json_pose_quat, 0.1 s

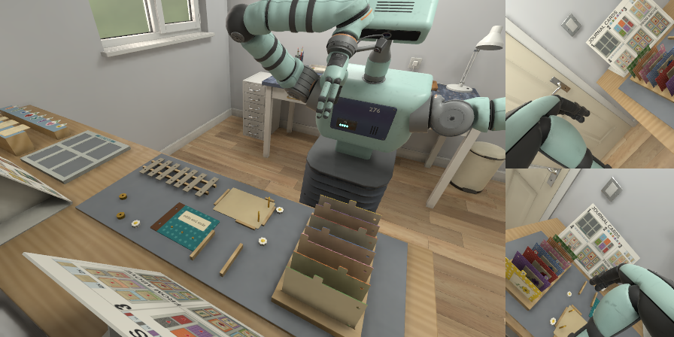R 400 -48 1130, 0 -1 -100, 100 0 0, 81, tips 13 -10 103, 18 89 104, 3 90 105. L 395 328 1154, 0 0 -100, -100 0 0, 81, tips 13 10 103, 18 -89 104, 3 -90 105. Base. Camera 971 64 1345, -71 -39 -58, -49 87 2
{"right": {"position": [0.400, -0.048, 1.130], "rotation": [0.002, 0.707, 0.707, -0.003], "gripper": 0.081, "thumb": [0.013, -0.010, 0.103], "index": [0.018, 0.089, 0.104], "middle": [0.003, 0.090, 0.105]}, "left": {"position": [0.395, 0.328, 1.154], "rotation": [0.001, 0.707, -0.707, 0.002], "gripper": 0.081, "thumb": [0.013, 0.010, 0.103], "index": [0.018, -0.089, 0.104], "middle": [0.003, -0.090, 0.105]}, "base": [0.000, 0.000, 0.000]}

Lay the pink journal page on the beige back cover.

{"right": {"position": [0.401, -0.050, 1.129], "rotation": [-0.001, 0.707, 0.707, -0.001]}, "left": {"position": [0.396, 0.326, 1.154], "rotation": [0.000, 0.707, -0.707, 0.000]}, "base": [-0.007, 0.015, 0.012]}
